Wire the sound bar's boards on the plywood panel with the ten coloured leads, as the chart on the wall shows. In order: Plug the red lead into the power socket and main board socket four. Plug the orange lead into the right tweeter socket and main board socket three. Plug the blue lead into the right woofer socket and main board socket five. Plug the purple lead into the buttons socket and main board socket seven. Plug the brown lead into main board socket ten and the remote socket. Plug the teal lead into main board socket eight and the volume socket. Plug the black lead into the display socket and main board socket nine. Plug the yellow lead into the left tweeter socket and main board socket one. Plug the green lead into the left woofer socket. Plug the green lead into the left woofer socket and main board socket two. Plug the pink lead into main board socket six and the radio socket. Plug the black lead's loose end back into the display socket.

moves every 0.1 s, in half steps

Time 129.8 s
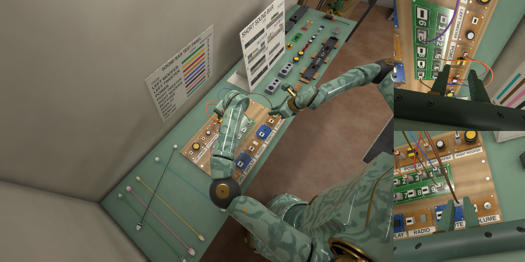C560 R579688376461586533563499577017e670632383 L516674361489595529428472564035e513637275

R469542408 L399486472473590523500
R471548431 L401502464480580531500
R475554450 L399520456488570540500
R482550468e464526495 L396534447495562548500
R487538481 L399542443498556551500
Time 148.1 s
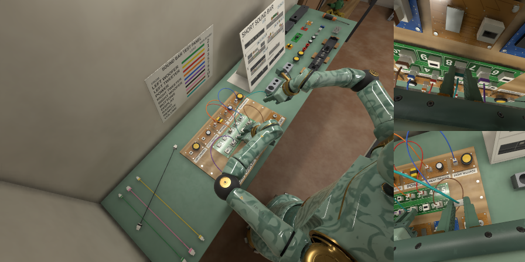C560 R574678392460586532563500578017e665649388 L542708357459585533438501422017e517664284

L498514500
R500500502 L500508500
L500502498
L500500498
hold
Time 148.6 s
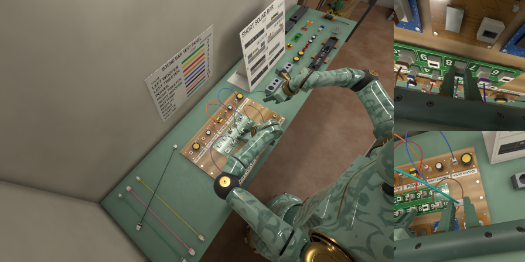C560 R574678393460586532563500578017e665649388 L542708357459585533438500422017e517664284

hold
L500500498500500500515
hold
hold
hold
L502494498
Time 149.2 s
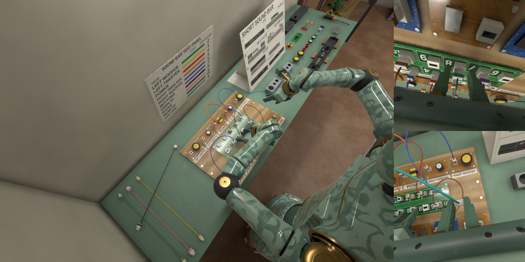C560 R574678393460586532563500578017e665649388 L542708357459585533438500422032e517664284

L507484495e502498502
L514466489
L522448484
L520428481
L514412482498502500500
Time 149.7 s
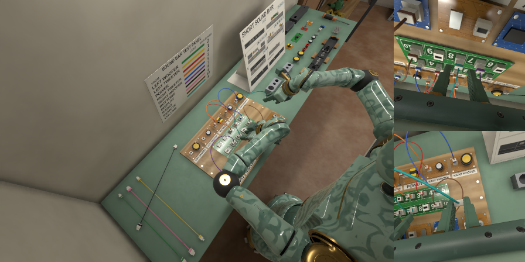C560 R574678393460586532563500578017e665649388 L546697354459585533437501422032e516657286

R503498496 L492414480493512503503
R505498495 L458428475484526507500
R515498487 L425448469478538510500e453490450
R530496471500502500500 L401466462473550511500e448516435
R542506461 L388478460471556515500e449526429
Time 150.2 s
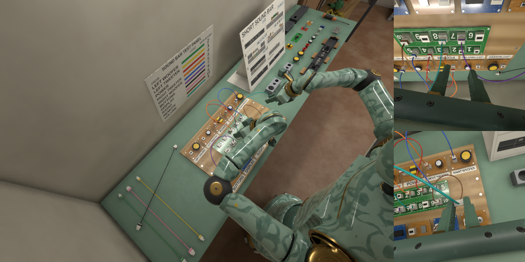C560 R577678390460586532563500577017e668648387 L533681347463587531419486442035e507649276

R545528460 L382480458468558516500e455526428
R539556467498500498500 L382480458468560516500e464524434
R527576479 L380480458468562516500e471520439
R517582485 L382480456468560516500e478518447
R513574488 L384480459468558516500e484514458
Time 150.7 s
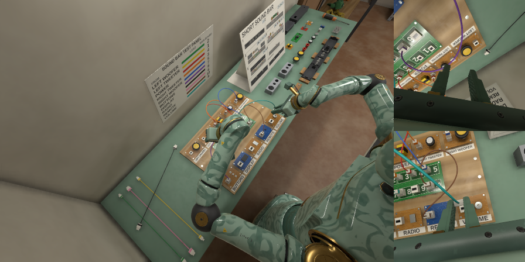C560 R586693383461586532564500577017e676655386 L502676336466591525406465499035e498655259

R512560490 L388482456468554516500e489510465
R512544492 L394490449466548516500e487496463
R507528493 L405502434464536515500e485484460
R505516495 L419516417460520515500e483474452
R503508496 L429528405458508514500e484470448
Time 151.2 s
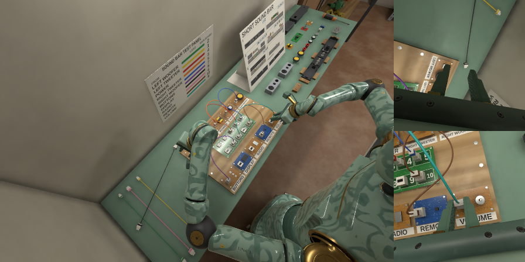C560 R588704381461586532563500577017e678660384 L475675320461592509419462544035e494654248

L434532401458502514500e486468448
L438534400458498514500e489470451
L438536398457496514500e494478460
L437536396457496514500e495484462
L435538395457498514500e497498465
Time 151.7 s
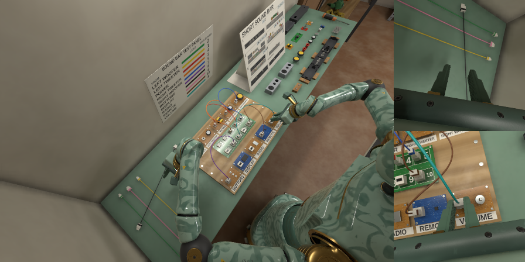C560 R588704381461586532563500577017e678660384 L458685293451583474423472557035e491647236

L436538400459498512500
L440536411461496511500
L445536426466492508500
L446540443471490502500
L448544453476488499500
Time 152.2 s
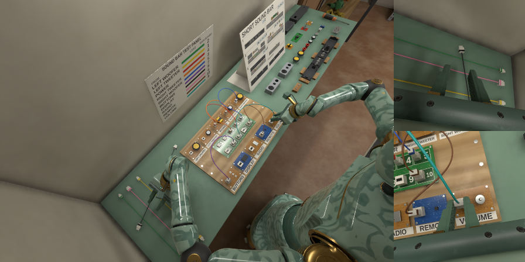C560 R588704381461586532563500577017e678660384 L442695271448566446421486559035e491652232

L449542459478486498500
L450542462478486498500
L452540466480488498500
L461534472484490499500
L471524480490492500500
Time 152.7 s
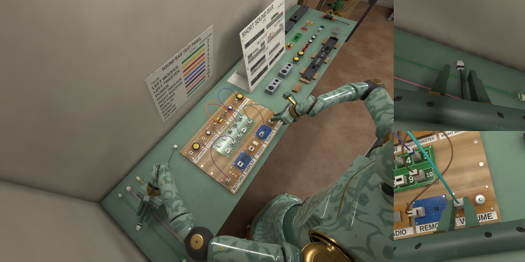C560 R588704381461586532563500577017e678660384 L429706261457555428414499551035e494660243

L483514491494496501500
hold
hold
L502500500
hold
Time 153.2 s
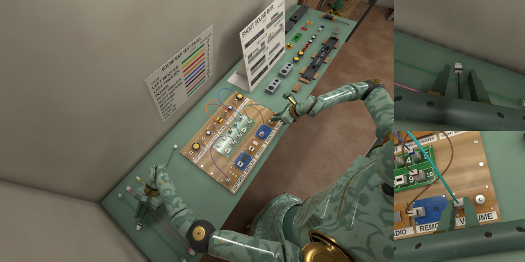C560 R588704381461586532563500577017e678660384 L427708260459553426413501549035e495662246

L498502498502500500491
R502504498 L495506493
R502510498 L491512484
R500514498 L486518479500502500500
R500516498 L486520479
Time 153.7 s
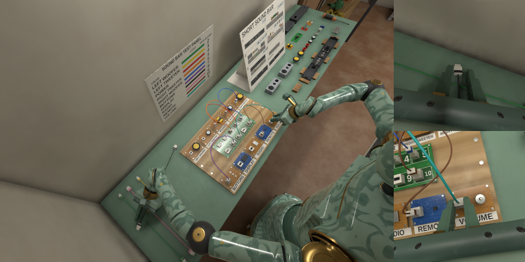C560 R588706381461586532563500577017e679661384 L425710257458553426413500549026e495663245

R500518500 L489520482
R500520502 L494518487
R500524502 L498514491
R498526502 L497512495
hold
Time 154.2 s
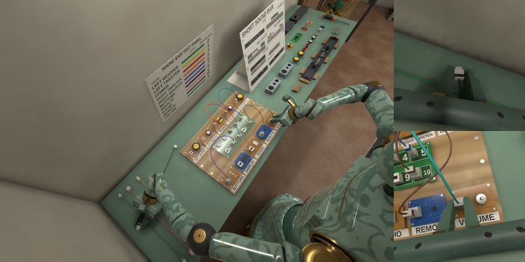C560 R588708380460585533563500577017e679662383 L424714254458553427413500550026e495664245

R500516502 L500502502500500500474
R500504500
R502500500
hold
hold
hold
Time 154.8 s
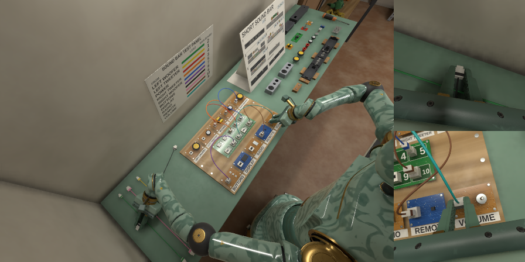C560 R588709380461586532563500577017e679662384 L423715254458553427413500550017e495665245

hold
hold
R500500500500500500515
hold
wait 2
R503494496 L500494500
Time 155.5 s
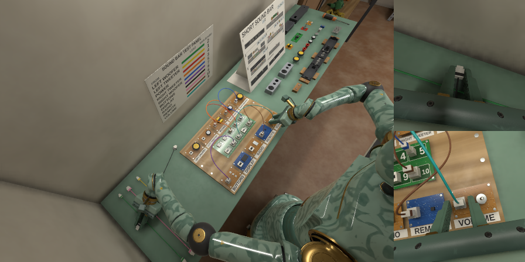C560 R588709381461586532563500577032e679662384 L423715254458553427413500550017e495665245

R507484493 L500486502
R514466489 L503466505500502500500
R522444484 L506440509500508500500
R522424482 L507412518500516500500
R520406483 L509390526500524500500
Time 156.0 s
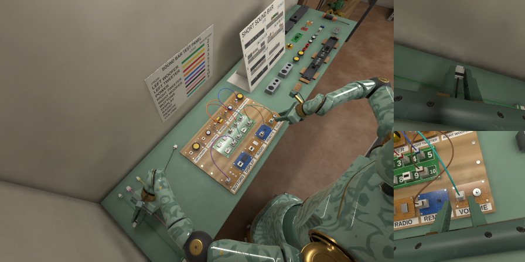C560 R592695377460586532563500577032e681657384 L424700257452553430418500557017e493659239

R514396489 L511380537500532500500e489446453
R509388494 L511378549500540500500
R505386495 L512384564500544500500
R499386496 L511390578500548500500
R485398493500500500512 L510392585500550500500
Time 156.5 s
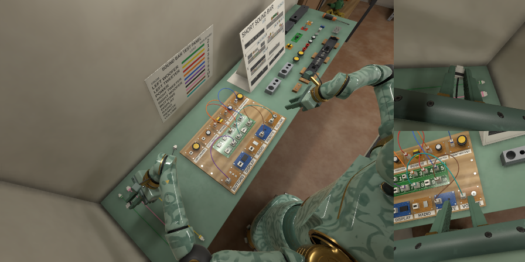C560 R593666376460586532563500577032e679641385 L427670273429553454446500584017e491647230

R466420485 L509394587500550500500
R446446475 L511398590500550500500
R425468467 L512406592500548500500
R412480462 L514410596500544500500
R408484460500500500500 L514416603500540500500e509460549
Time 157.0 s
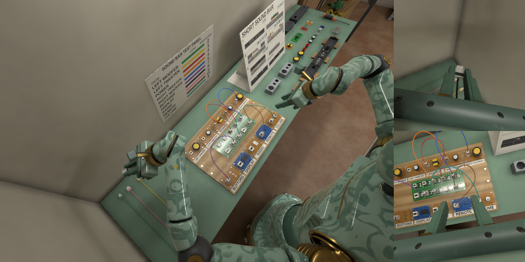C560 R576655368461586532564500577044e659629386 L431644297417554487485500599017e492639236

R408486460e395478485 L517420609502540502500e512458555
R407484457500498500500e398484480 L519422612502538502500
R405486457e398486472 L517430599502534500500
R404486459 L515442580502528500500
R405486457 L513458560502522500500
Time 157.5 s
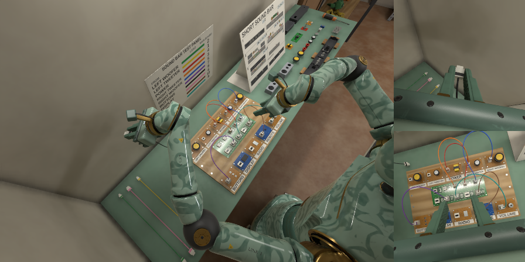C560 R551652358462587532563499578044e632623380 L435627323416553512514500599017e496629251

R405484457 L511472539500514500500
R410486460 L509482526500510500500
R418486463e426502451 L508484522500508502500
R436490471500498502500 L508482520500508502500
R460494484 L510482522502508500500
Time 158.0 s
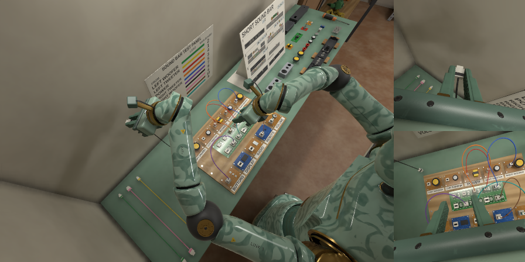C560 R530648348462587532563499578044e612621367 L437622330417553520523500597017e498626256

R481496494 L512478523502510500500
R494498497 L512474523500512500500
L507460516500518500500
L506436511500530500500
L505412505500540500500
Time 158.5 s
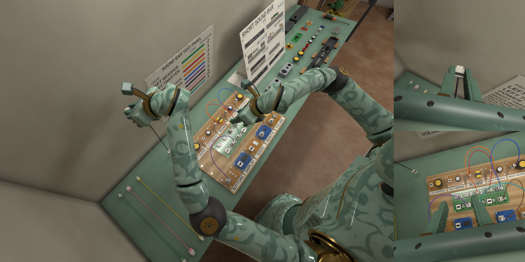C560 R529648348461586532562500578044e610622365 L438611335423553535541500591017e500622258

L509398504502544500500
L525400507502538500500
L546412515502526500500
L561422520500514502500
L569428522
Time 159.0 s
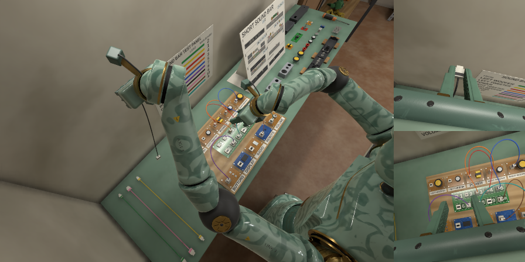C560 R529648348461586532563500578044e610622365 L448588338434553553562500578017e506610261

L575434523
L582438526500500500500
L598448531e547460521
L615464537
L621478538
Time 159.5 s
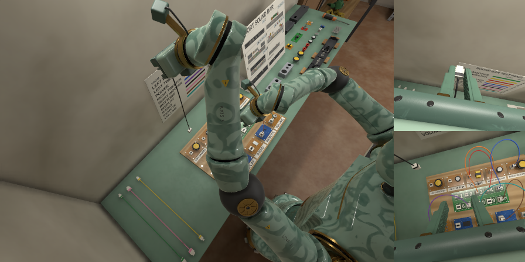C560 R529648348461586532563500578044e610621365 L474575346433552553562500578017e518599268

L613488536500502498500
L599494534
L584494527
L577494523
L573494523
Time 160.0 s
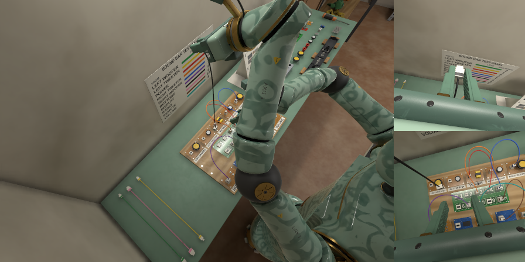C560 R529648348461586532563500578044e610622365 L497573354434553554563499578017e526596274

L562496518
L542496512
L523498507
L510498502
hold
